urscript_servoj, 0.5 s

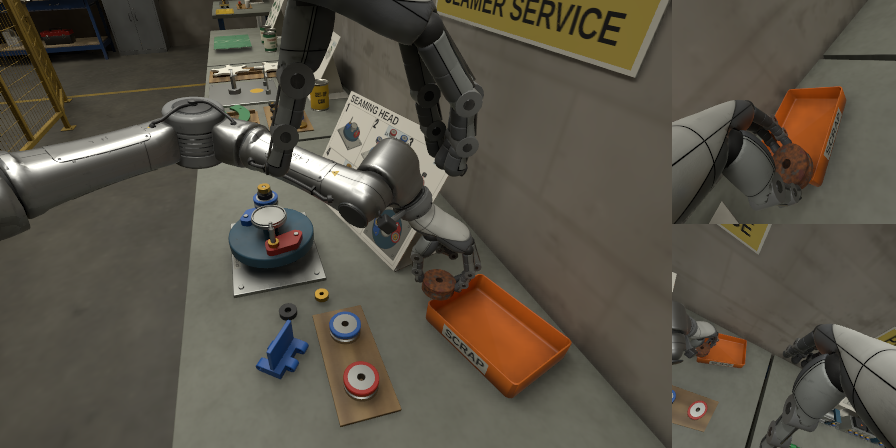R joints 121 28 -65 65 -99 97 -117, 603 116 1332, 0 0 -100, 100 0 0, 104, tips 9 -10 133, 25 112 135, 7 113 135, -11 113 131. L joints 68 63 -69 88 70 -51 33, 781 328 966, -2 -1 -100, -97 24 2, 49, tips 13 -17 134, 26 -82 136, 6 -82 135, -11 -46 60. Torso joints 711. Camera 566 -138 1457, 5 80 -60, 100 -8 -2
servoj([2.1035, 0.4878, -1.1383, 1.1388, -1.7240, 1.6895, -2.0506]) # right
rq_move(0) # right
set_thumb([0.009, -0.010, 0.133]) # right
set_index([0.025, 0.112, 0.135]) # right
set_middle([0.007, 0.113, 0.135]) # right
set_ring([-0.011, 0.113, 0.131]) # right
servoj([1.1931, 1.0973, -1.2095, 1.5438, 1.2168, -0.8900, 0.5701]) # left
rq_move(134) # left
set_thumb([0.013, -0.017, 0.134]) # left
set_index([0.026, -0.082, 0.136]) # left
set_middle([0.006, -0.082, 0.135]) # left
set_ring([-0.011, -0.046, 0.060]) # left
set_torso([0.711])

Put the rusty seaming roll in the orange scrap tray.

servoj([2.1089, 0.4858, -1.1370, 1.1358, -1.7223, 1.6934, -2.0509]) # right
servoj([1.2710, 0.8589, -1.2426, 1.1926, 1.2610, -0.8565, 0.4412]) # left
rq_move(170) # left
set_thumb([0.015, -0.054, 0.124]) # left
set_index([0.024, -0.063, 0.132]) # left
set_middle([0.006, -0.064, 0.130]) # left
set_torso([0.709])
